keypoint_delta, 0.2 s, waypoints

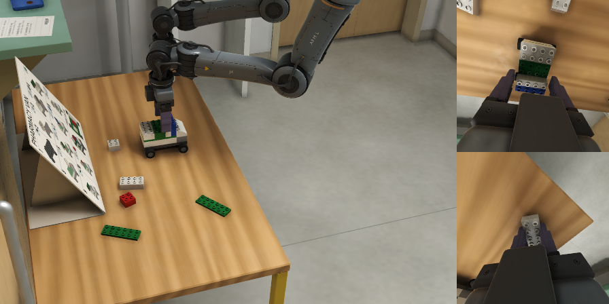R -182 1159 1886, 0 100 0, 41 0 91, 30. L -156 1085 1525, 0 100 0, -29 0 96, 73. Base. Camera 1183, 2 62 79, 100 -3 0

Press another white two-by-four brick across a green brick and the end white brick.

R499482479508500510494500488 L498485497502500501499500500 B500500500
